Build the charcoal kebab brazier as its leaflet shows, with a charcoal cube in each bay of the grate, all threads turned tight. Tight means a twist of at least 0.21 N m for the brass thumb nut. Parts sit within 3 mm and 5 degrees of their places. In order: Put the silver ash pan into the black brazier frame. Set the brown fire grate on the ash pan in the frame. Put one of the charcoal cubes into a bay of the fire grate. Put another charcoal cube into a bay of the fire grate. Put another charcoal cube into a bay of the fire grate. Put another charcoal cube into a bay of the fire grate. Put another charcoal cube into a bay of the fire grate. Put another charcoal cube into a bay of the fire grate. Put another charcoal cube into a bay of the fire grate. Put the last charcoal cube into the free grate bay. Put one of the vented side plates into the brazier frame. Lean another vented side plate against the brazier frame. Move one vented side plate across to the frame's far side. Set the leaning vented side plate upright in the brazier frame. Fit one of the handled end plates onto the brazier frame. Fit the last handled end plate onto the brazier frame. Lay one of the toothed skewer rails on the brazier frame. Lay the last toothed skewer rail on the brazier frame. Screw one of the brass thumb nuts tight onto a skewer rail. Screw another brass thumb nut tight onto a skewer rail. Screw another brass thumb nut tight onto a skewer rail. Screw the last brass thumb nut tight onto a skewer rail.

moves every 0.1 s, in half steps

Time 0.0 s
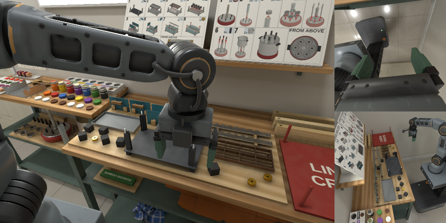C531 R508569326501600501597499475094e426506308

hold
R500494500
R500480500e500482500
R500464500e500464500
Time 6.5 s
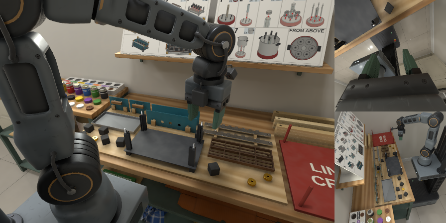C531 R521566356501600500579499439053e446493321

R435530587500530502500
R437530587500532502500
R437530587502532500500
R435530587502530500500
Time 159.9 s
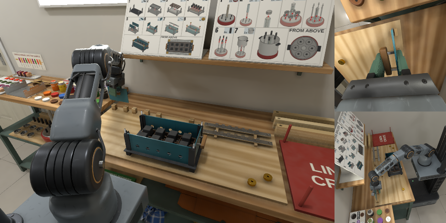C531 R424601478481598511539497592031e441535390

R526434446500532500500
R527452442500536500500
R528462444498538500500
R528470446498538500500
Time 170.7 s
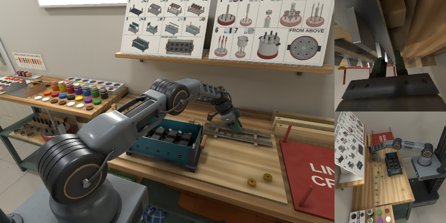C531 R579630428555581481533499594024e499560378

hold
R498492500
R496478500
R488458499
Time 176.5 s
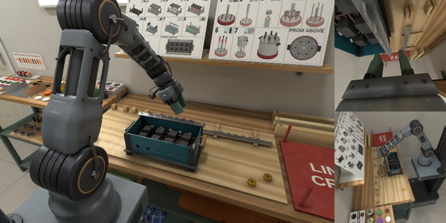C531 R513593415549586484533499594040e461504357

R590504499508500519500
R596514498508500523500
R596520500508500523500
R596524500510500523500
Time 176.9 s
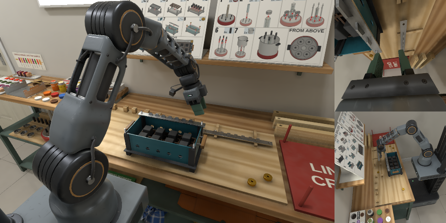C531 R533596415534593488534499594040e472508359

R596524500510500523500
R596522498510500523500
R594524499510500525500
R592528501510498525500
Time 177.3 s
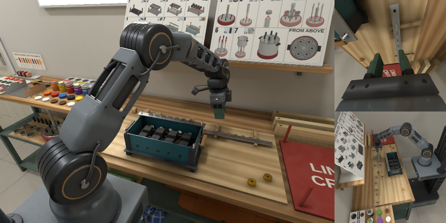C531 R554601415516599495534499594040e487519362

R590534501510498523500
R580544500508500519500
R566554499505500516500
R544554501505500510500
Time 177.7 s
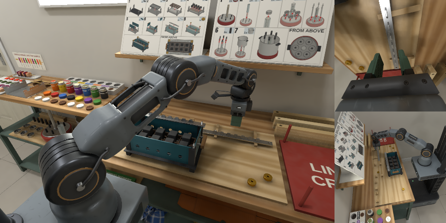C531 R569610415502600500534500594040e503538364

R522544502
R508526501
R502510500500500500500
hold
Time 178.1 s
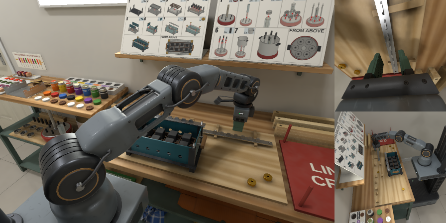C531 R572616415500600501534499594040e506545365

hold
R498520502
R500542502
R500560500
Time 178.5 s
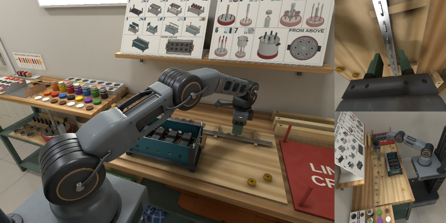C531 R572620415500600501534499594040e506547365

R500562500
R500554500
R500540500
R500520500
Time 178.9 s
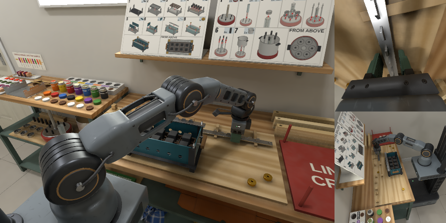C531 R572632415500600501534499594040e508553366

hold
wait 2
R500500500500500500472
hold
hold
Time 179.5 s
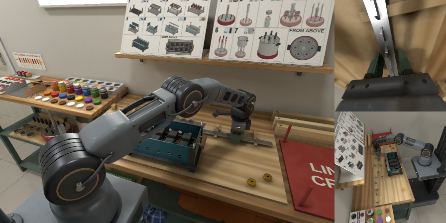C531 R572633415500600501534499594035e508554366

hold
hold
hold
R500490500
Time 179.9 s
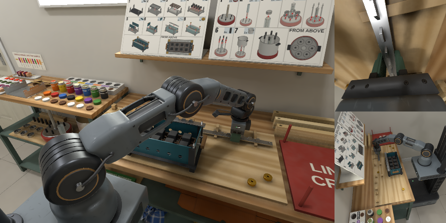C531 R572633415500600501534499594024e508554366

R500476500
R500452500
R496430498
R490414497
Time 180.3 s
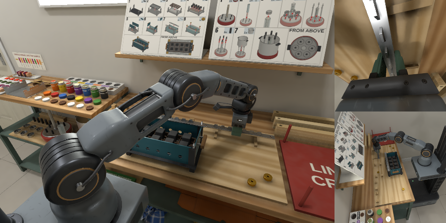C531 R571621415501600501534499594024e507548366

R477412492
R463418487
R450430482
R440442477
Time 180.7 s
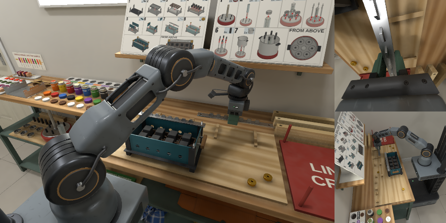C531 R563606412501600501534499594024e500532362

R428452472
R415460469
R407470465
R403478464
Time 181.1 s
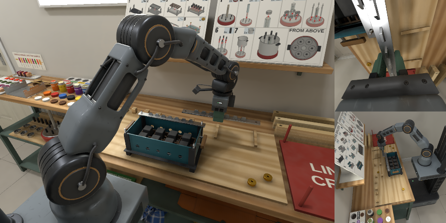C531 R545598405501600501534499594024e488514355

R403486464
R401492464
R401496464
R399496464
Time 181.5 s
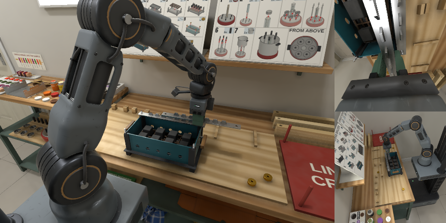C531 R526597398501600501534499594024e474503347

R401496464
R401498464
R401500462
R403502464
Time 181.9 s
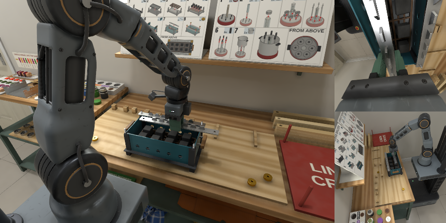C531 R503597389501600501534499594024e461496337

R405506465
R419510470
R444516480
R469514488
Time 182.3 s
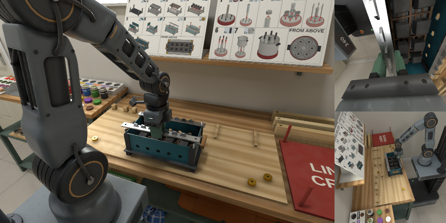C531 R488600383501600501534499594024e452494330

hold
R498500500
hold
hold
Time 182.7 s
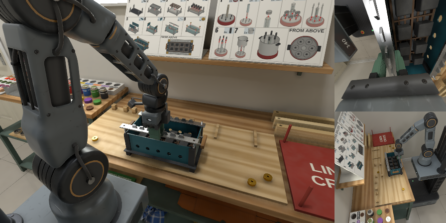C531 R487600383500600501534499594024e452494329

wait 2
R500502500
R498508500
R498510500
R500510500
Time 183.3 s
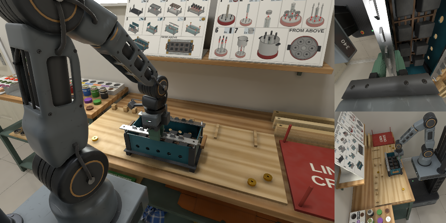C531 R487602383500600501534499594024e453494331

R500508498
R500510498
R500510500
R500510500
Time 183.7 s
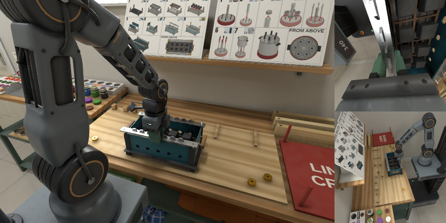C531 R487604383500600501534499594024e454494332

R500508500
R500508500
R500510500
R500508500
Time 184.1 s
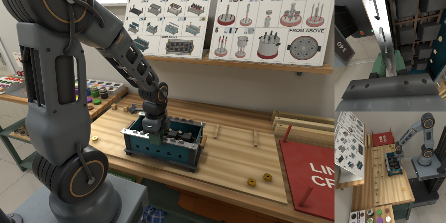C531 R487607383500600501534499594024e455495334

R500504500
hold
hold
R500502500500500500520
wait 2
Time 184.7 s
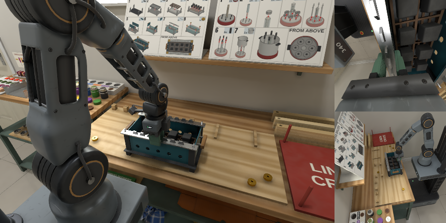C531 R487607383500600501534499594025e455495334

hold
hold
R500498500
hold
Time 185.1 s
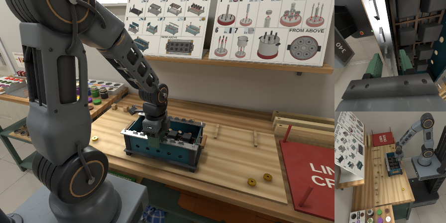C531 R487607383500600501534499594044e455495335

hold
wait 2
R500492500
R500474500
R500452506500498500500
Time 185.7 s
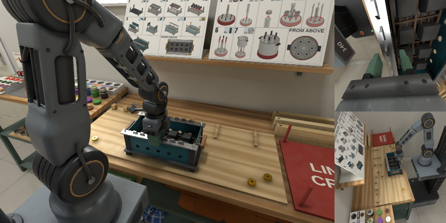C531 R487606383500600501534499594044e454495333

R503434514500494500500
R504428528500488500500
R505438544500484500500
R509456558500478500500
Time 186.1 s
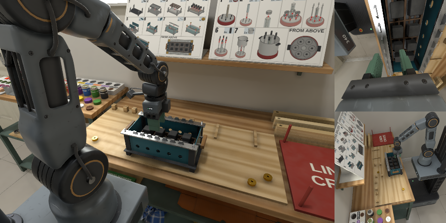C531 R488591389500600501527499596044e451494328

R512476573500472500500
R513488585500466500500
R513502591500464500500
R513514593500462500500
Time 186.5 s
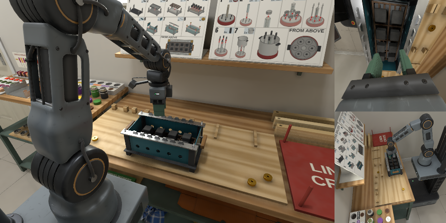C531 R490588406500600501503499600044e456496340

R513522591500462500500
R513528591502462500500
R513532589502462500500
R513536587502460500500
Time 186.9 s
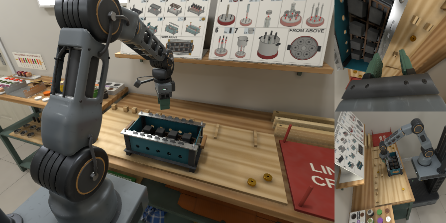C531 R492593425500600501475499597044e462503356

R513544583500460500500
R512552579500462500500
R512560571502464500500
R511568561502466500500
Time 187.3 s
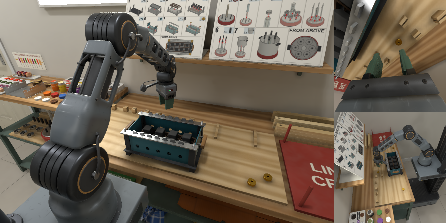C531 R494602440500600500452500588044e467515372

R508578548502470500500
R505580532502480500500
R503568516502490500500
R502548504
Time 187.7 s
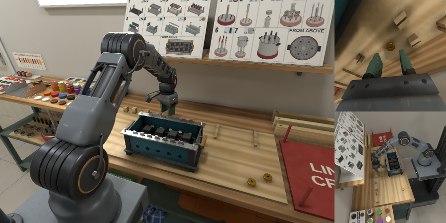C531 R496619450500600501436499577044e470527381

R502522500
hold
hold
R500512500
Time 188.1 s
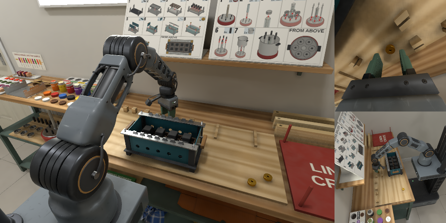C531 R496622450500600501436499577044e470528382

R498526500
R498536500
R500538500
R500534500
